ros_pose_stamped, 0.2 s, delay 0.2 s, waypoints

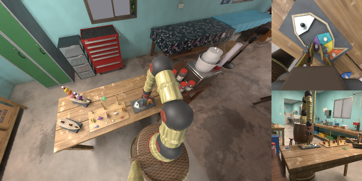R 476 -36 46, 0 0 -100, 81 -59 0, 21. Base. Camera 48 175 1025, 54 -13 -83, -23 -97 0
pose: {position: {x: 0.4758, y: -0.0364, z: 0.0464}, orientation: {x: 0.892, y: 0.451, z: -0.003, w: 0.000}}
gripper: {position: 0.0214}
base: {forward: 0.0000, left: 0.0000, turn_left: 0.000}

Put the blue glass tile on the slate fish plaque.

pose: {position: {x: 0.4756, y: -0.0363, z: 0.0508}, orientation: {x: 0.891, y: 0.455, z: 0.001, w: 0.000}}
base: {forward: 0.0008, left: -0.0001, turn_left: 0.000}
